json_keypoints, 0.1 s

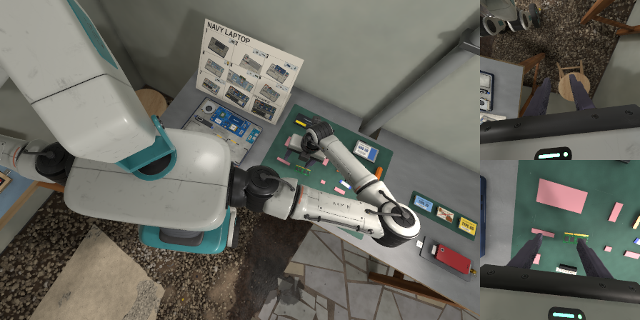R 256 -409 60, 0 0 -100, -28 -96 0, 78. L 340 401 216, 0 -1 -100, -1 100 -1, 42. Base. Camera -73 -191 940, 33 1 -95, 12 -99 3
{"right": {"points": [256.1, -409.6, 180.0, 269.9, -362.4, 60.1, 242.5, -456.1, 59.8]}, "left": {"points": [339.6, 402.1, 335.7, 339.8, 432.4, 215.5, 340.1, 370.3, 215.9]}, "base": [0.0, 0.0, 0.000]}

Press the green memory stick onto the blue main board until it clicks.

{"right": {"points": [240.3, -441.7, 174.0, 253.3, -394.3, 54.1, 227.5, -488.4, 53.8]}, "left": {"points": [339.5, 401.8, 335.7, 339.7, 432.3, 215.6, 340.1, 370.2, 215.9]}, "base": [-0.1, 0.0, 0.000]}
